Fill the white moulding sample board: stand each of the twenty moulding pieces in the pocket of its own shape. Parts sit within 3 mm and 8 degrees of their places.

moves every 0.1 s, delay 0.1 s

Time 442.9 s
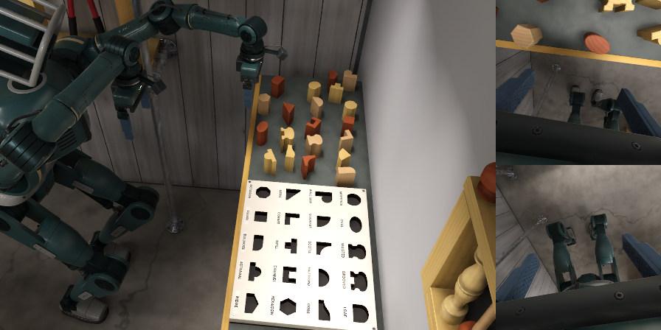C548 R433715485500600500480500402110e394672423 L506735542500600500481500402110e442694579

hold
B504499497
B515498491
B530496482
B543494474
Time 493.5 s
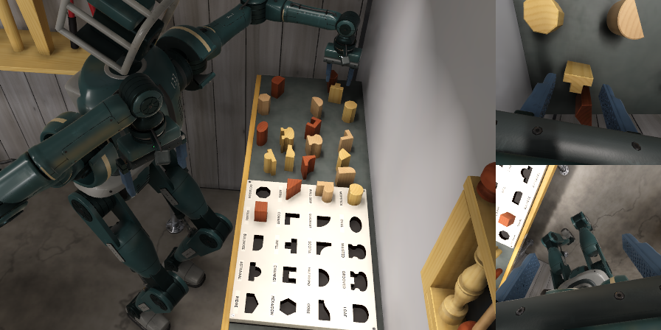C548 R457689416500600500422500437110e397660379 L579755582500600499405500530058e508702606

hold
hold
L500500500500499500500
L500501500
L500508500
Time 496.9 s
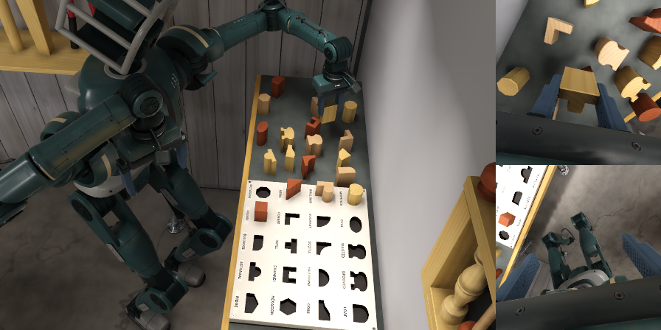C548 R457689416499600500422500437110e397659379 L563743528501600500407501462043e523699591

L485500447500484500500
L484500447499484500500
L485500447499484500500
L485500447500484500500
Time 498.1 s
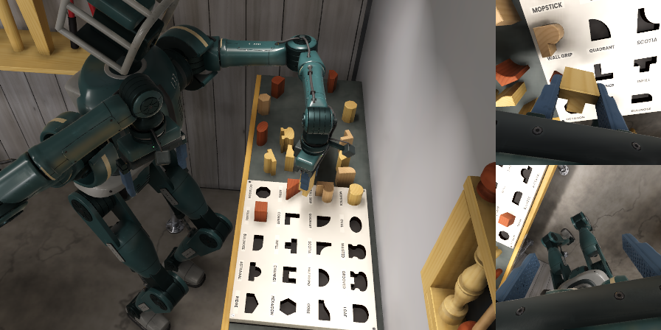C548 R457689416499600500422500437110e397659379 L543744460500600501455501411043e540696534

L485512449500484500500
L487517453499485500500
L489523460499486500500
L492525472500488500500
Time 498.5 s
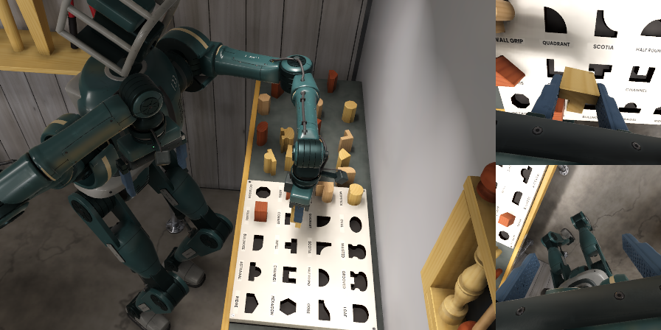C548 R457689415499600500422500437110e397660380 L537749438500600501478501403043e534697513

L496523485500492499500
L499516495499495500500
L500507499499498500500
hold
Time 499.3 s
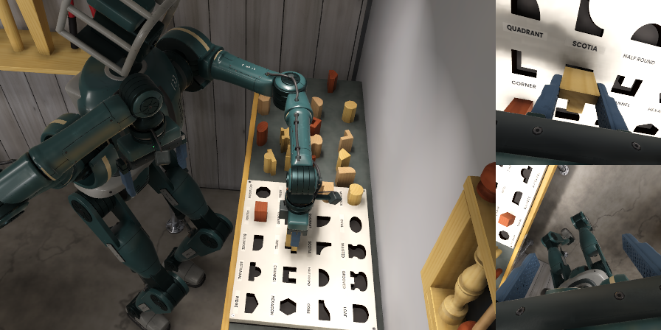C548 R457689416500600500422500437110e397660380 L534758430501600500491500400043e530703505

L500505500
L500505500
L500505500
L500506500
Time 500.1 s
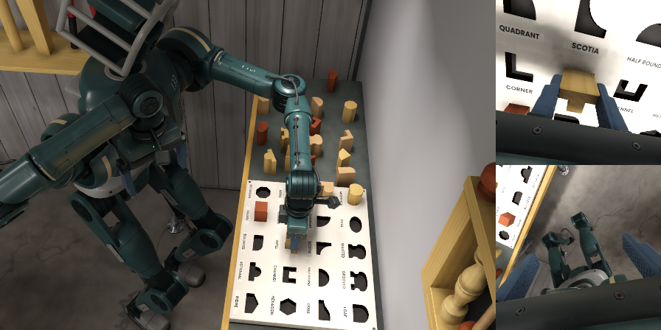C548 R457689416500600500422500437110e397660380 L534763430500600500491500400043e530705504

L500506501500500500511
L500504500
hold
hold
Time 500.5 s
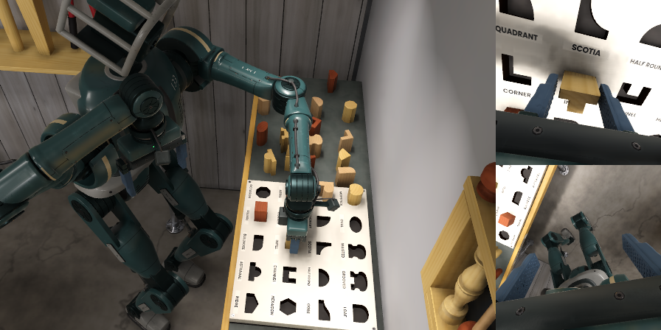C548 R457689416500600500422500437110e397660380 L534765430501600500491500400054e530706505

hold
hold
L500485501
L501470502
L503461507
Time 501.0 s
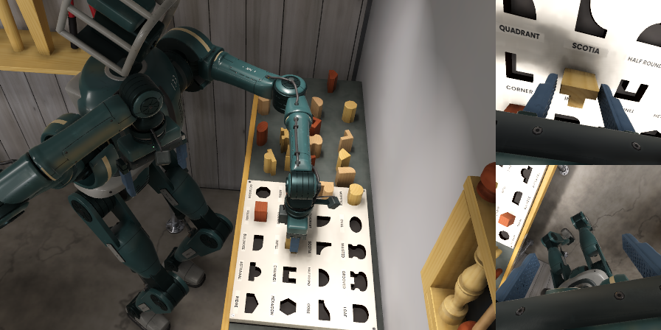C548 R457689416499600500422500437110e397660380 L534761430500600500491500400054e530705505

L506461516501501500500e506477514
L513475532
L519491545500502500500
L522499552
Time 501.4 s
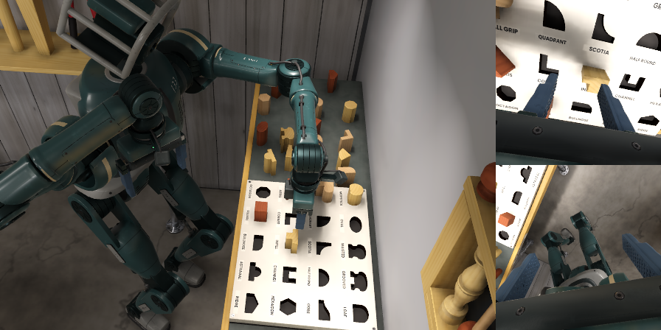C548 R457689415500600500422500437110e397661380 L538748440501600501490501401054e534698512

L521501554500503500500
L521501553e509501551
L521500552501502500500e504499551
L521501552501502501500e501501548
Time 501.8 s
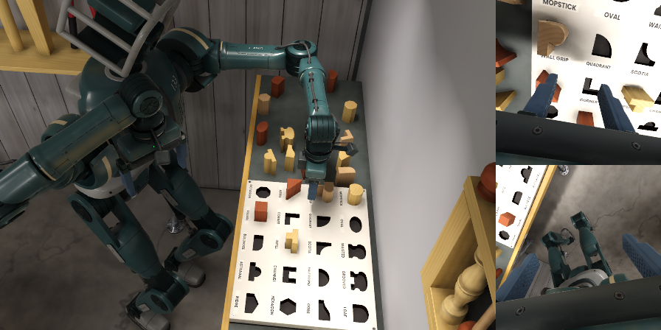C548 R457689416500600500422500437110e397660380 L548748463501600500486500401054e540698535

L521501553500503501500e498503547
L522499552500503500500e494499548
L521501553
L521499553501502500500
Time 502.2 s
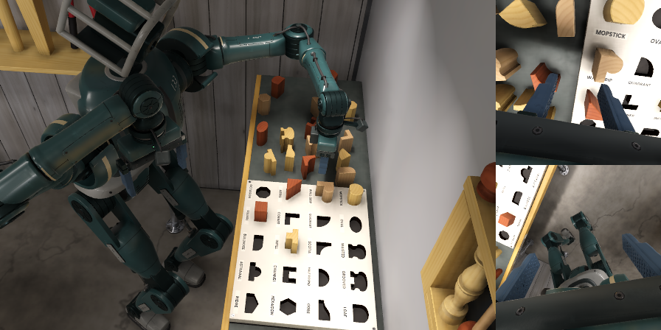C548 R457689416499600500422500437110e397660380 L557748486501600500482500402054e539699556

L521500553500503500500
L522500553500503500500
L522500553
L521500553501502500500e484499531
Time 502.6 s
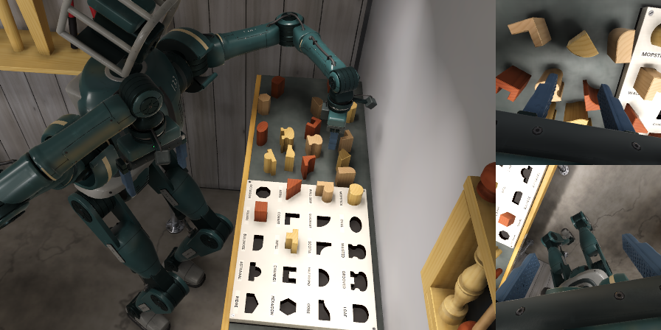C548 R457689416500600500422500437110e397661380 L566748509501600500479500402054e534700574

L521501552e483498529
L521501552500502500500
L521503553500503500500
L521503553
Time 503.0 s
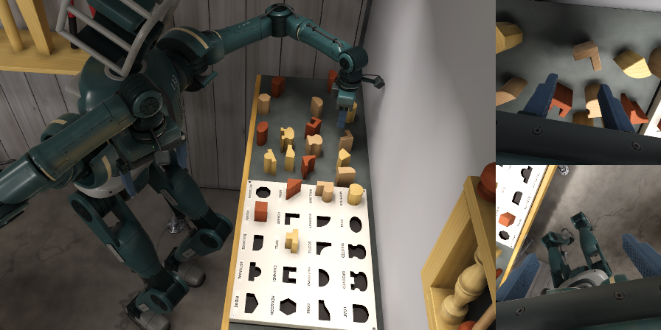C548 R457689416500600500422500437110e397660380 L576749531500600500476500403054e527700586

L521505552501502500500
L520508549501502500500
L518510544500502500500
L513512532500502499500
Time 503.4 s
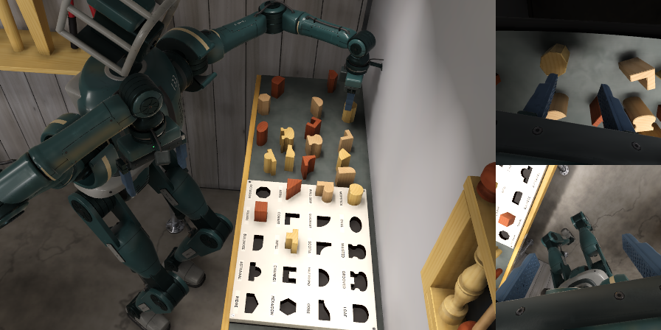C548 R457689416500600500422500437110e397660380 L584751553500600500473500404054e522702593

L508513519
L503509508
L501503502
hold
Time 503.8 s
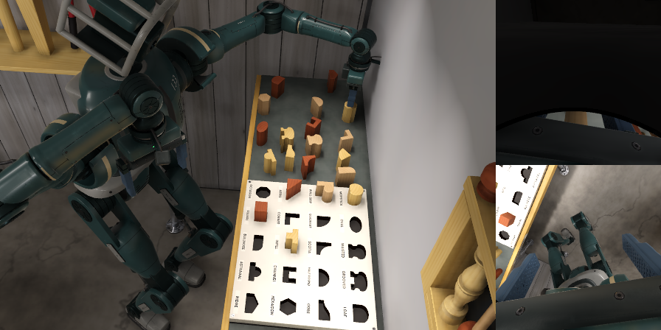C548 R457689416500600500422500437110e397660380 L587756560501600500471500404054e520703595

hold
hold
hold
L500500499
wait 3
L500508500
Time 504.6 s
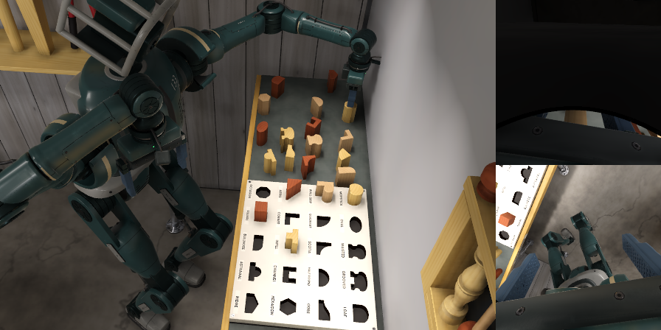C548 R457689416500600500422500437110e397660380 L587756560501600500471500404054e521703595

L500516500
L500522500
L500523500
L500519500
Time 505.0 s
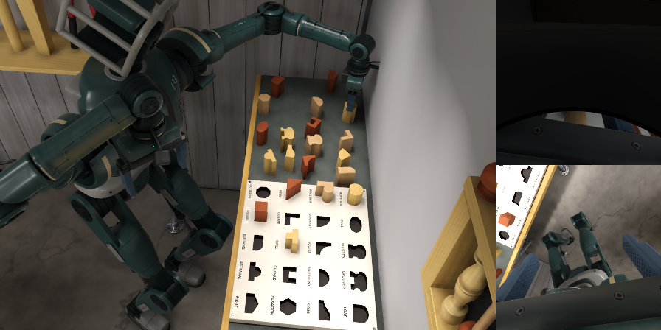C548 R457689416500600500422500437110e397660380 L587761560501600500471500404054e521704595

L500512500
L500505500
hold
hold
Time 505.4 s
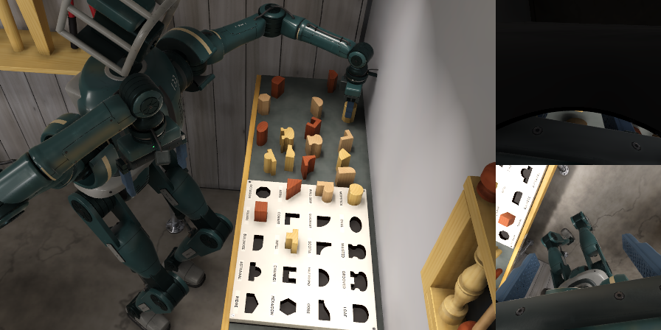C548 R457689416500600500422500437110e397660380 L588767560501600500471500404054e521705594

L500499500500500501472
hold
L500500500
hold
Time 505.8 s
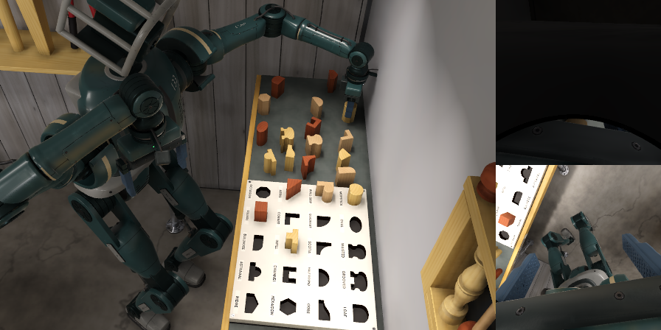C548 R457689416500600500422500437110e397660380 L588767560500600500471500404054e521705594

hold
hold
hold
hold
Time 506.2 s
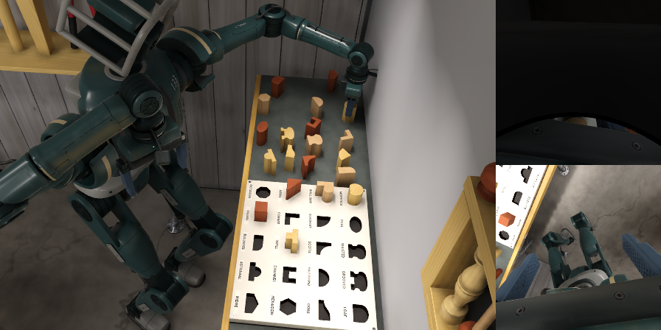C548 R457689416500600500422500437110e397660380 L587767560500600500471500404039e521705594

L499498499
L498486498500502500500e499494502
L496472495500504499500e498491504
L489463486500506500500e497492503
L481462476500506500500e498494502
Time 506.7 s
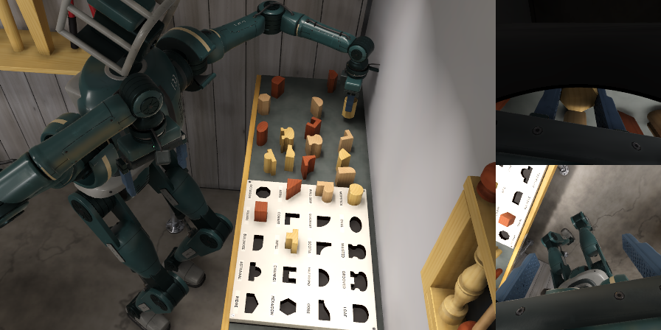C548 R457689416500600500422500437110e397660380 L586759558501600500468500405039e520703595

L474467468500507500500e498493501
L469474463500507500500
L466483460500507501500
L465488458500507501500
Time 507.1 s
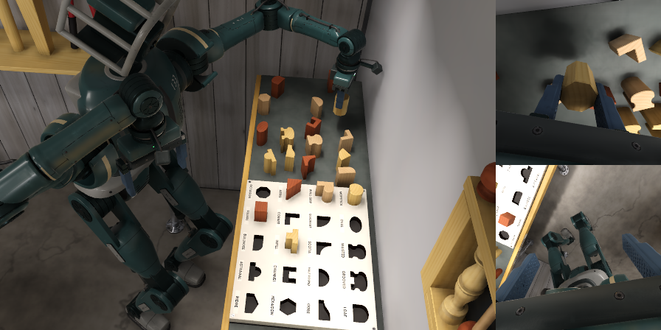C548 R457689416499600500422500437110e397660380 L574746544501600500458501409039e519701596

L465492458500507501500
L465495457499507500500
L465498457499507500500
L465499457500507501500e514495482
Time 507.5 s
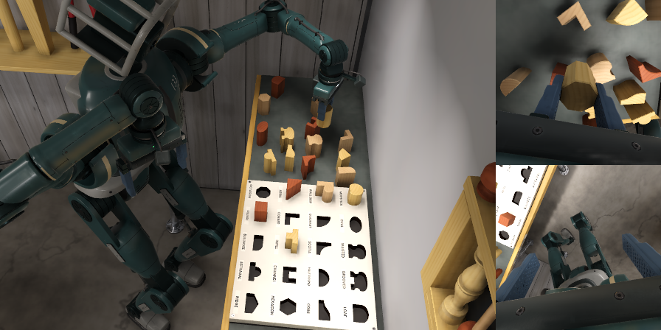C548 R457689416499600500422500437110e397660380 L559743526501600500449501414039e523700592

L464500457500508501500
L464500457500508500500
L464502458499507501500
L465503458499507501500
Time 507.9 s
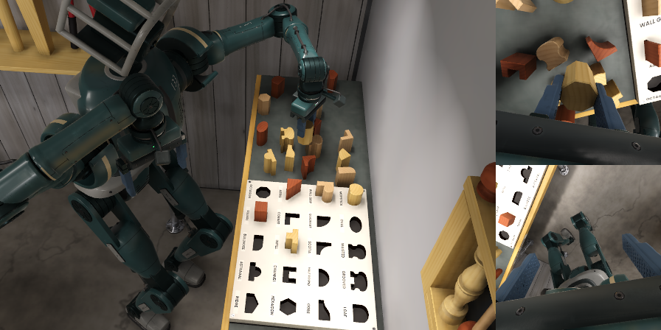C548 R457689416499600500422500437110e397660380 L543743508501600501439501421039e529698583

L465504458500507500500e517495463
L465506458500507500500
L465509458500507500500
L466514460499507501500
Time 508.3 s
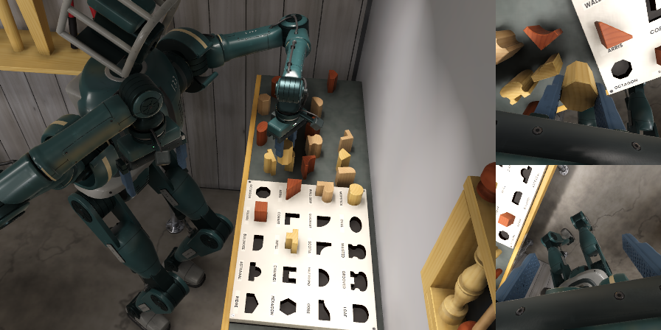C548 R457689416499600500422500437110e397661380 L528746490501600501431501427039e537697566

L470521465499507501500
L476525471500506500500
L486524482500504500500
L493520492499503500500
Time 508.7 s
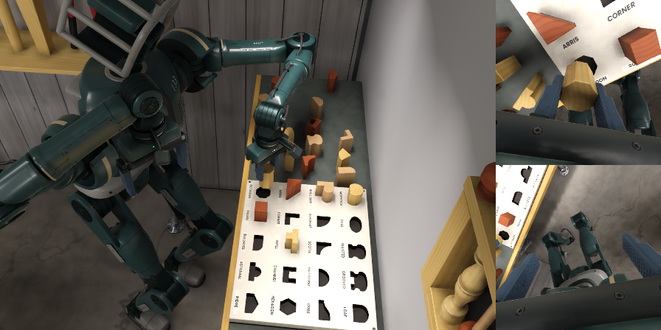C548 R457689416500600500422500437110e397660380 L516755476501600501425501434039e540700548

L498511499
hold
hold
L500500500
hold
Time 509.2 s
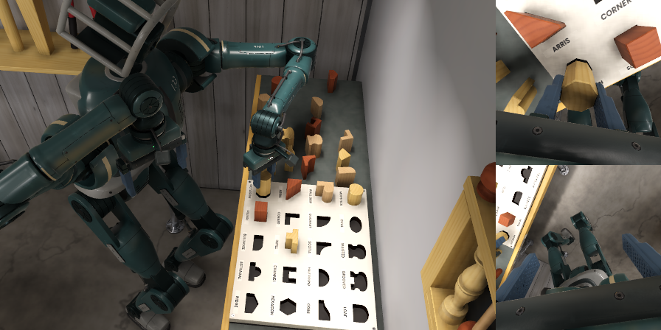C548 R457689416500600500422500437110e397661380 L515759475501600500424501435039e540703545

L500501500
L500503500
L500505500
L500505500
L500505500
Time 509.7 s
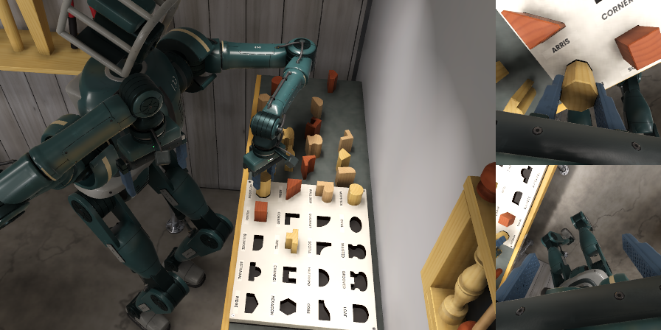C548 R457689416500600500422500437110e397661380 L515760475501600500424501435039e540704545

L500506500
L500506500
L500506500
L500506500
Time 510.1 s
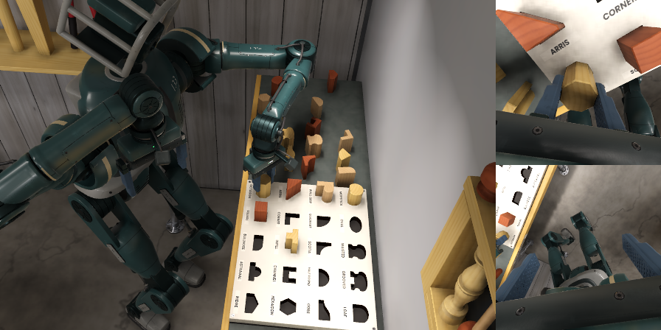C548 R457689416500600500422500437110e397661380 L515763475501600500424501435039e540705545

L499505500
L500505500501500500511
L500503500
hold
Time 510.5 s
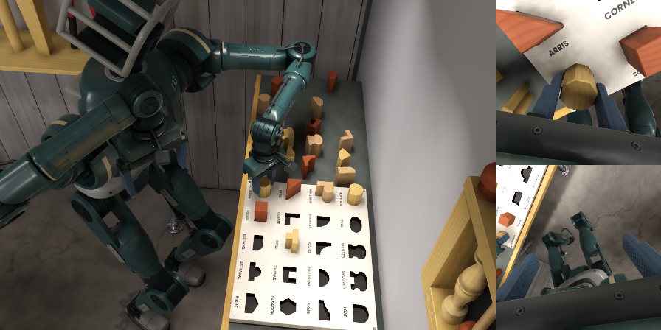C548 R457689416500600500422500437110e397661380 L515765475501600501424501435047e540707545

hold
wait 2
Re498496498 L500486500e500489501
L501470501
L504461507500501500500
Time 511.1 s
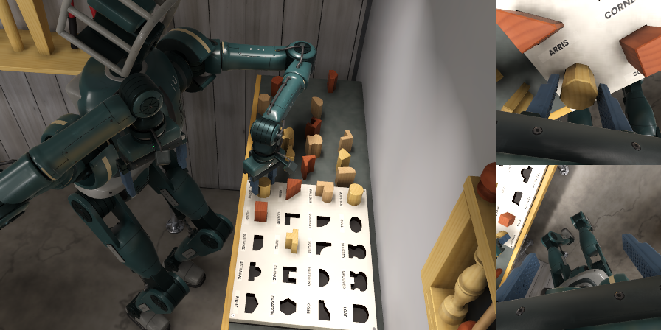C548 R457689416500600500422500437110e397660380 L515763475501600501424501435050e540705545

L507463516500503500500
L515475530500506500500
L522491543500508500494
L525499550500508500500
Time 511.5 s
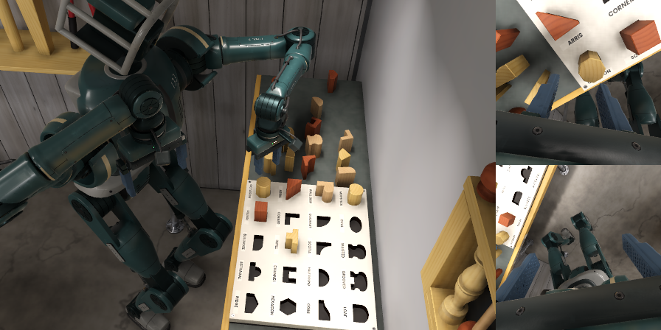C548 R457689415500600500422500437110e397659379 L519749482501600501421501439050e540698553

L526501552500508500500
L525501552501509500500e476501555
L525500551501509500500e473499550
L525500550500508500500
